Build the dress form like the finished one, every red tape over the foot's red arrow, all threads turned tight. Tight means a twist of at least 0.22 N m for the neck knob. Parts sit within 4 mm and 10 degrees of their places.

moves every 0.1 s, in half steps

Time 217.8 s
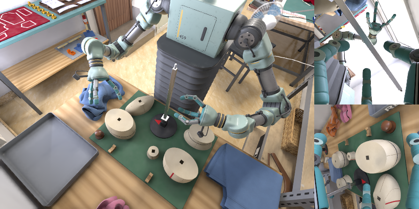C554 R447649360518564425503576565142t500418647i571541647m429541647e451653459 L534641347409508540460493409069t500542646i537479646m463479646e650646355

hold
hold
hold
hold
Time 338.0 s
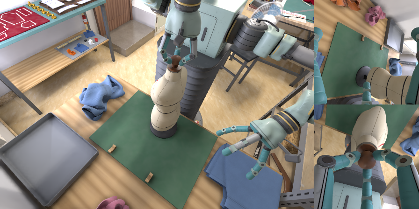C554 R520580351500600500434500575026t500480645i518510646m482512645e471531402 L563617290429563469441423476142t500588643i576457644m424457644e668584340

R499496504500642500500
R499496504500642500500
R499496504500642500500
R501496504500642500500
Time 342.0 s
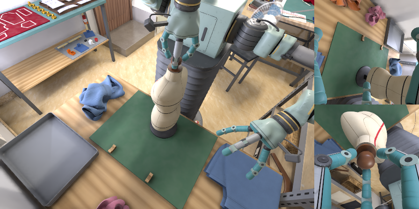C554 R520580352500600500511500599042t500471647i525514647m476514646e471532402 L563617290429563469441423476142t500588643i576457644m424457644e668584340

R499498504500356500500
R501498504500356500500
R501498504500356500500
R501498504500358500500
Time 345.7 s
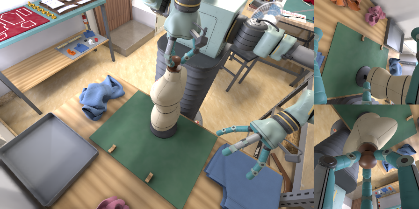C554 R520580351500600500403500526026t500480646i520511646m482511646e472530403 L563617290429563469441423476142t500588643i576457644m424457644e668584340

R501496504500642500500
R501496504500642502500
R500496506500642502500
R499496506500642500500
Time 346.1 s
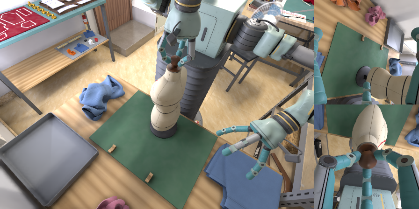C554 R520580352500600500449500586026t500480646i520511646m482511646e471531402 L563617290429563469441423476142t500588643i576457644m424457644e668584340

R499496506500642500500
R499496504500644500500
R499496504500644500500e500510490
R501496504500644500500
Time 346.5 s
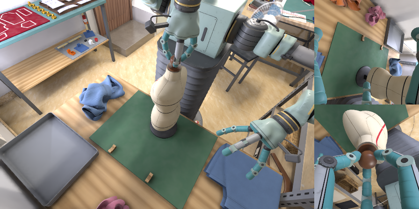C554 R520580352500600500524500597026t500480646i520511646m482511646e471532402 L563617290429563469441423476142t500588643i576457644m424457644e668584340

R499496504500642500500
R499496504500642500500
R499496504500642500500
R501496504500644500500
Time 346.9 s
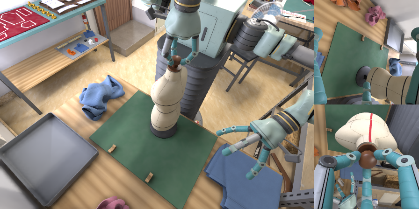C554 R520580351500600500585500553026t500480646i520511646m482511646e470533401 L563617290429563469441423476142t500588643i576457644m424457644e668584340

R501496504500644500500
R501496504500642500500
R499496504500642500500
R499496504500642500500e500514490
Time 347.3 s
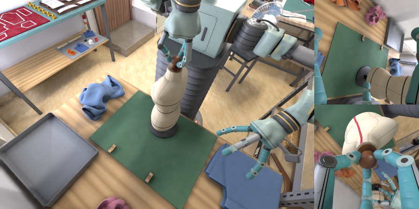C554 R520580351500600500598500478026t500480646i520511646m482511646e470534400 L563617290429563469441423476142t500588643i576457644m424457644e668584340

R499496504500642500500
R501496504500636500500i470485481m525483482
R499496504500600500500
R501496504500558500500
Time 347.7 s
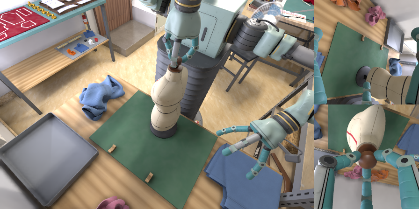C554 R520580352500600500563500422026t500480646i520512646m482511646e470536399 L563617290429563469441423476142t500588643i576457644m424457644e668584340

R499496504
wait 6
R501494504
hold
hold
Rt500511495i484492492m514491492
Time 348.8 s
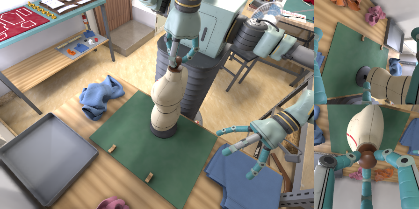C554 R520580352500600500558500419027t500480646i520512646m482511646e470536399 L563617290429563469441423476142t500588643i576457644m424457644e668584340

R500494506500498500500t500501500i499500500m501500500
R500494506500496500500t500499500i501501500m499501500
R499496504500488500500t500498500i502501500m498501500
R499496504500452500500t500497499i503501499m498501499
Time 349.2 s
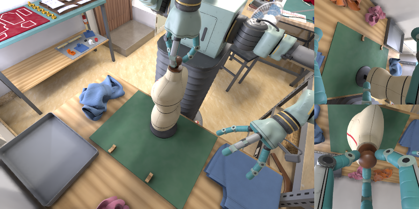C554 R520580352500600500561500421032t500478646i522513646m479512646e470536399 L563617291429563469441423476142t500588643i576457644m424457644e668584340

R499498504500412500500t500494500i504502500m496502500
R499498504500380500500
R499498504500366500500t500496501
R499498504500360500500t500498500
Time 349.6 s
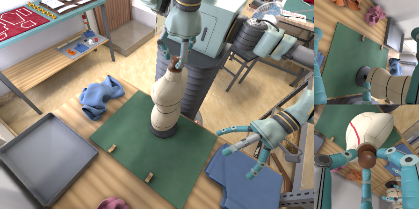C554 R520580352500600500596500471041t500472647i525515646m476514646e470534400 L563617290429563469441423476142t500588643i576457644m424457644e668584340

R499498504500358500500
R499498504498358500500
R499498504498358500500
R499498504500356500500
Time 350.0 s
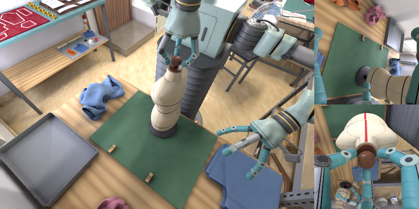C554 R520580352500600500589500546042t500471646i525515647m476514646e471533401 L563617290429563469441423476142t500588643i576457644m424457644e668584340

R499498504500356500500
R499498504500356500500
R501498504500358500500
R501498504500358500500e503502497
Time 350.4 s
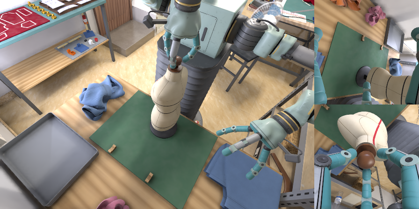C554 R520580352500600500530500595042t500471646i525515647m476514646e471531402 L563617290429563469441423476142t500588643i576457644m424457644e668584340

R499498504500358500500
R499498504500356500500
R500496502498356500500
R500496502498356500500
